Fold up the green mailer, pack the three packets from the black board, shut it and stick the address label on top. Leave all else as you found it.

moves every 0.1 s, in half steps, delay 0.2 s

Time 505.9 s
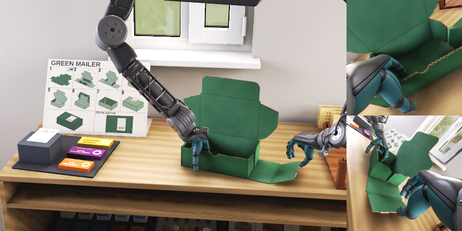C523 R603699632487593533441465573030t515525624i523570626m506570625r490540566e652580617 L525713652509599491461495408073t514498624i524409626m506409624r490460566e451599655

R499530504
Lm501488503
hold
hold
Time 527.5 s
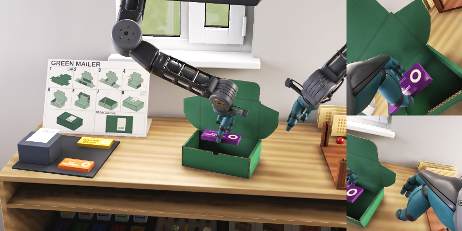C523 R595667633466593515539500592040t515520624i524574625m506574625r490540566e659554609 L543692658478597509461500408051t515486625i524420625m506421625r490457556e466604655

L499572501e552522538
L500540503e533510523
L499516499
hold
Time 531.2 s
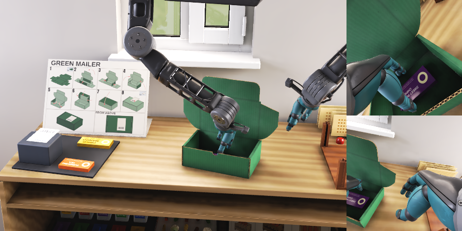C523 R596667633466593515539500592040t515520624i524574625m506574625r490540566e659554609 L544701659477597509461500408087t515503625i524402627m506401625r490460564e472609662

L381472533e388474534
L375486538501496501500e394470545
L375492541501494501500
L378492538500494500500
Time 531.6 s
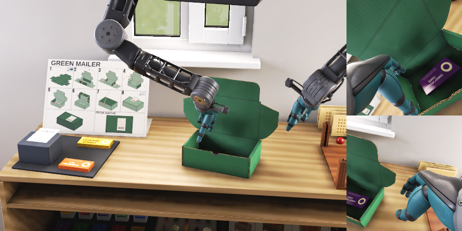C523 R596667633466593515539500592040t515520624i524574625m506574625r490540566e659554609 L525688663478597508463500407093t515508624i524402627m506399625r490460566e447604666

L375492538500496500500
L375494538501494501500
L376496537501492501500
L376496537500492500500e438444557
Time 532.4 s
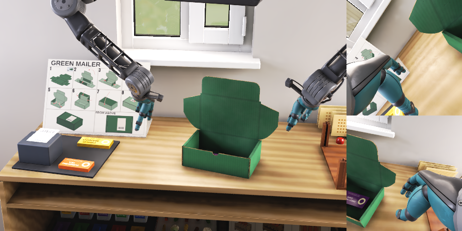C523 R595667633466593515539500592040t515520624i524574625m506574625r490540566e659554609 L470685680477597506472500404093t515508624i524402627m506399625r490460566e412581688

L383536535500492500500
L392558532500494500500
L399570531499494501500
L427554522
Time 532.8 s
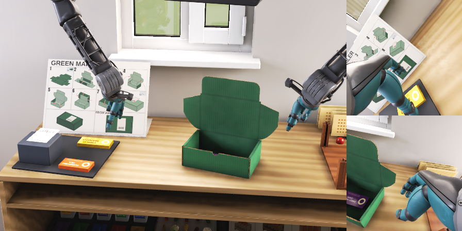C523 R595667633466593515539500592040t515520624i524574625m506574625r490540566e659554609 L443689688477597505478500403093t515508624i524402627m506399625r490460566e406571697

L471524511
hold
hold
L500504500t500499500i500496499m500501500
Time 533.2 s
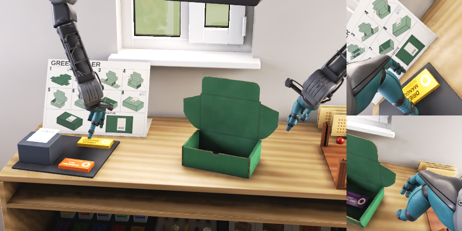C523 R595667633466593515539500592040t515520624i524574625m506574625r490540566e659554609 L428700692477597504480500402093t515508624i524402627m506399625r490460566e406573697

L501530501t500487500i500506499m500512500
L504554504500502500500
L506558503t499488500i500508499m500512500
L501546501500502500500t499489500i500508499m500512500
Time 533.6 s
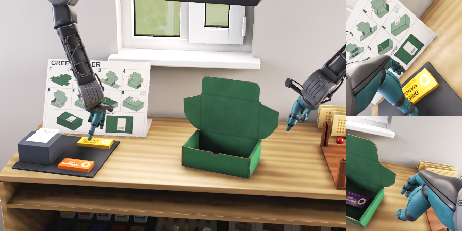C523 R595667633466593515539500592040t515520624i524574625m506574625r490540566e659554609 L428703693476597504480500402089t516505624i524401626m506402625r490460566e408575696

L500524500t500487500i500510500m500512500
Lt500488500i500511500m500512500
Lt501500500i500512500m500499500
Lt500503500i500512500
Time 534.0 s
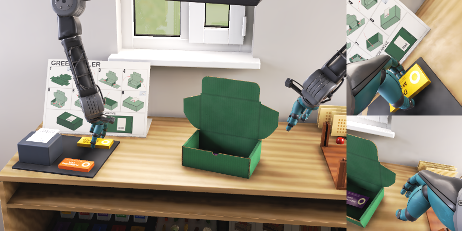C523 R596667633466593515539500592040t515520624i524574625m506574625r490540566e659554609 L428712693476597505479500402059t515489625i523412625m506418626r490460566e412582693

Li500512500
L500504494i500512500
hold
Li500511500
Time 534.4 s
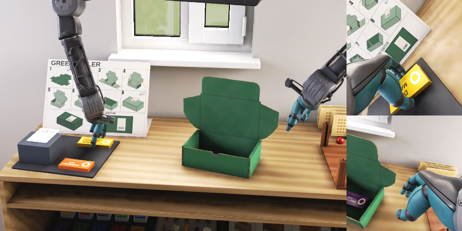C523 R595667633466593515539500592040t515520624i524574625m506574625r490540566e659554609 L429712694477597506479501402059t515490625i524417626m506417626r490460566e412582693

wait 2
Li500511499
hold
Lt500492500i500502499m500504499
Lt501476497i499510498m500512497r500500498
L498496490t503462491i499518497m500518495r500500497
L503450491t503462490i498523496m499520495
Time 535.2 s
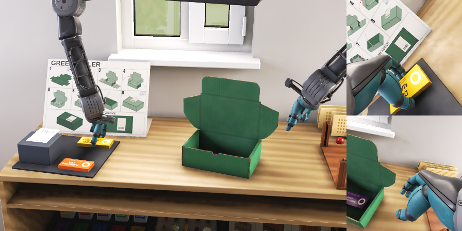C523 R595667633466593515539500592040t515520624i524574625m506574625r490540566e659554609 L429712694477597506479501402056t515489625i524418626m506418625r490460566e412582693

L511400494t503460488i498525495m499523494r500500497
L534384491500502500500r500500497e463432539
L566398480500504500500
L594424471500504500500t503459487m500521494r500500497
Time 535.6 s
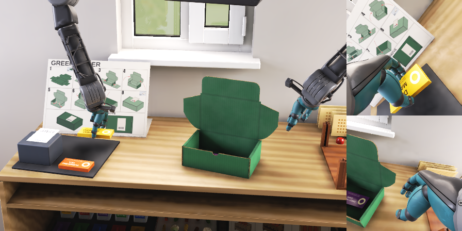C523 R595667633466593515539500592040t515520624i524574625m506574625r490540566e659554609 L430698693476597505479500402052t515487625i523420625m506420625r490460562e407574696

L605448465500506500500
L618474463501508499500
L622494464501508499500i498522495r500499498
L624504463500506500500
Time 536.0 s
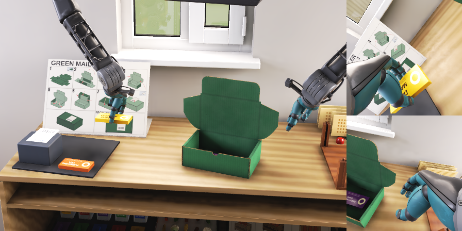C523 R595667633466593515539500592040t515520624i524574625m506574625r490540566e659554609 L451683686477597506475499403052t515487624i524420625m507421625r490460559e405569698

L624506463500506500500e551568446
L624508463500508500500i498522496r500499499
L622508464500508500500
L619506462500506500500
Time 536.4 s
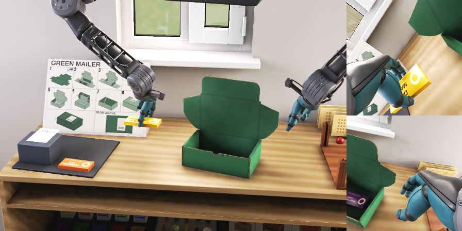C523 R595667633466593515539500592040t515520624i524574625m506574625r490540566e659554609 L475684679477597507471500404052t515487624i523421625m507421625r490459557e413583686

L621506460501504499500r500499499
L622506462500504497500e587552453
L622506464499504499500e591548460
L622506464500504500500e599542459
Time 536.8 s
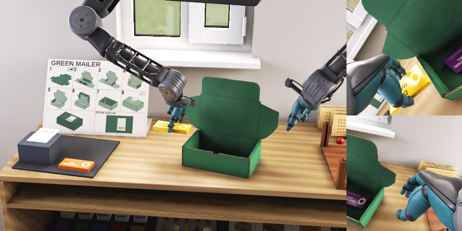C523 R595667633466593515539500592040t515520624i524574625m506574625r490540566e659554609 L505686670477597509466500406052t515487624i523420625m507421625r490457556e429595673

L622506462500504500500e604534461
L622506462499504499500e608526465
L612506466499504499500
L570502478
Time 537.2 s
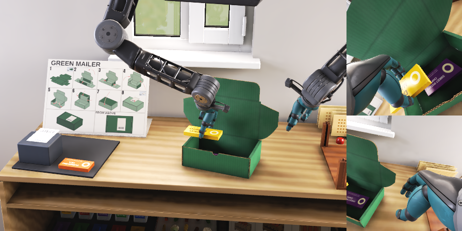C523 R596667633466593515539500592040t515520624i524574625m506574625r490540566e659554609 L532687662477597510463500407052t515487624i523420625m507421625r490457556e451605664

L522500494
hold
hold
L506538508
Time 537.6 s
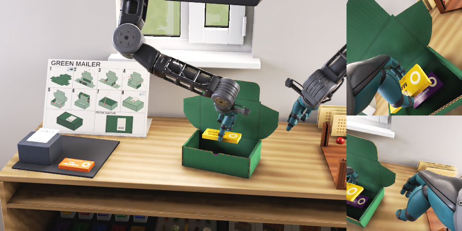C523 R595667633466593515539500592040t515520624i524574625m506574625r490540566e659554609 L544688658478597509462500408052t515487624i523420625m507421625r490457556e465607660

L507576515
L507588515
L503580506
L500558500
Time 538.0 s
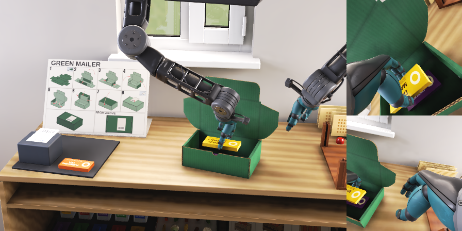C523 R596667633466593515539500592040t515520624i524574625m506574625r490540566e659554609 L545699660478597510462500408052t515487624i523420625m507421625r490457556e469608662

L500532500
L500514500
hold
hold
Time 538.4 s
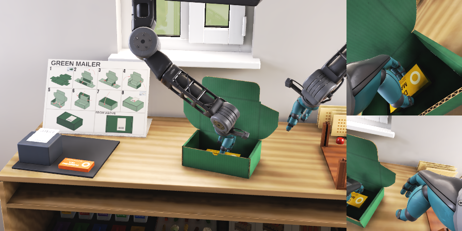C523 R596667633466593515539500592040t515520624i524574625m506574625r490540566e659554609 L545709660478597509462500408052t515487624i523420625m507421625r490457556e478610664

L500500500t505458488i499522496m499521494
hold
hold
hold
L500500500
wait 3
Lt504460489i498521496m499520495
Lt502480497i499510499m500510498
Lt500501500i500499500m500500501
Lt500502500i500498500m500498500
Lt500504500i500496500m500496500
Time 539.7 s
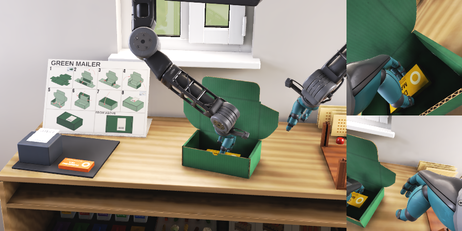C523 R595667633466593515539500592040t515520624i524574625m506574625r490540566e659554609 L545709660478597509462500408053t515488624i524420625m506421625r490457556e478610664

Lt500511499i500489500m500488499r500501503
Lt500522498i500477499m500476499r500502506
Lt500517499i500487500m500482500r500503507
Lt500509500i500491499m500491500r500501506
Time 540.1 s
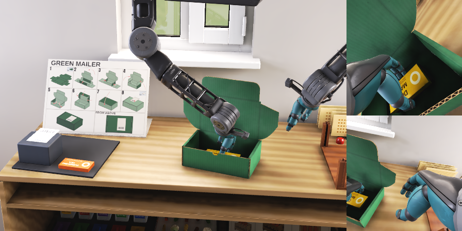C523 R596667633466593515539500592040t515520624i524574625m506574625r490540566e659554609 L545709660478597509462500408069t515496624i524412626m506413625r490458557e478610664

Lt500500501i500499500r500500504
Lr500500503
hold
Lt500499500
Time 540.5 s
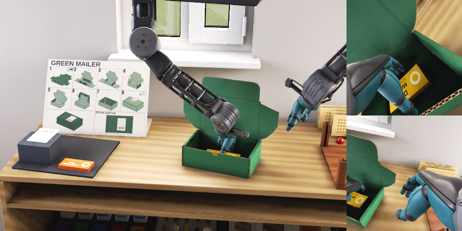C523 R596667633466593515539500592040t515520624i524574625m506574625r490540566e659554609 L545709660478597509462500408096t515510624i524399625m506398625r490460564e478610664

L500490500
L499472499
L490438493
L476404488
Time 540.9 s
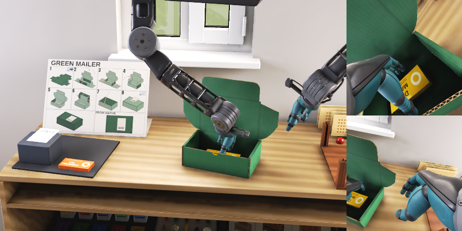C523 R596667633466593515539500592040t515520624i524574625m506574625r490540566e659554609 L545708660478597509462500408094t515507624i524399625m506399625r490460566e477610664

L442408497
L403444521501498501500
L376476537501496501500
L369488541e386470544
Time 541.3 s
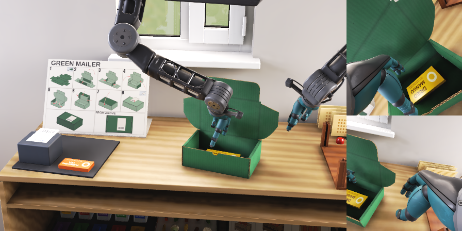C523 R596667633466593515539500592040t515520624i524574625m506574625r490540566e659554609 L537690659478597508462500408094t515508624i524399625m506399625r490460566e462607661

L368490540501496501500e391464551
L369490539e399454551
L368492520500496500500e411446545
L367496498500496500500
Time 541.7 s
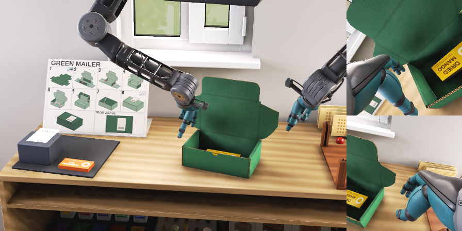C523 R596667633466593515539500592040t515520624i524574625m506574625r490540566e659554609 L508687668477597508465500406094t515508624i524399625m506399625r490460566e437600669

L368498479501496501500
L372498466501494501500
L372496461500494500500
L370496459500496500500
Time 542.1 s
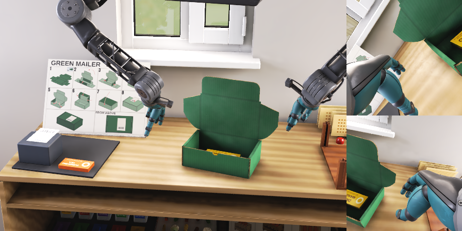C523 R595667633466593515539500592040t515520624i524574625m506574625r490540566e659554609 L479686667477597508467500406094t515508624i524399625m506399625r490460566e419588678

L369500458500496500500
L372504458500496500500
L376518459499496501500
L382540462499494501500e507508490
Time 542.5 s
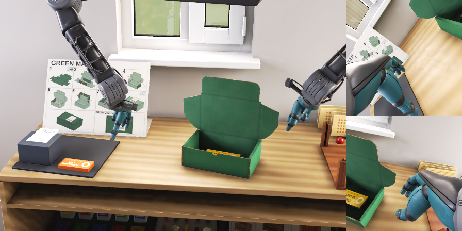C523 R595667633466593515539500592040t515520624i524574625m506574625r490540566e659554609 L454685659477597507470500405094t515508624i524399625m506399625r490460566e411577681

L387558465
L392568466501496501500
L422552475
L469524489499498501500
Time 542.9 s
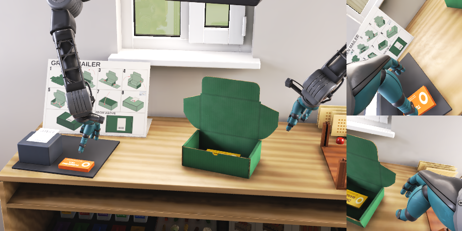C523 R596667633466593515539500592040t515520624i524574625m506574625r490540566e659554609 L424695650477597507473500404094t515508624i524399625m506399625r490460566e412578679

L494506500
hold
Lt500499500i500501500m500502500
L500518500t500487500i500512500m500512500
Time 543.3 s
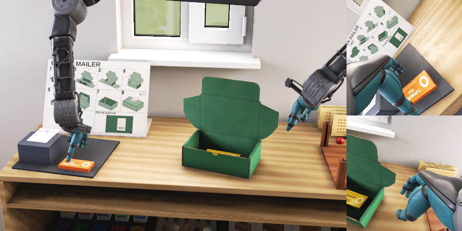C523 R595667633466593515539500592040t515520624i524574625m506574625r490540566e659554609 L417700647477597506475500403094t515508624i524399625m506399625r490460566e416582674

L497548500m500512500
L499560501t500488500i500511500m500512500
L500552500t500488500i500511500m500512500
L500534500t500487500i500512500m500512500
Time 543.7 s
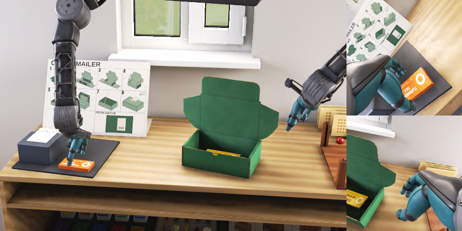C523 R595667633466593515539500592040t515520624i524574625m506574625r490540566e659554609 L417706647477597506475500403072t515496624i524410626m506410625r490460566e420585672

Lt500488500i500511500m500512500
L500506500t500495500i500512500m500508500
Lt500503500m500499500
Li500512500
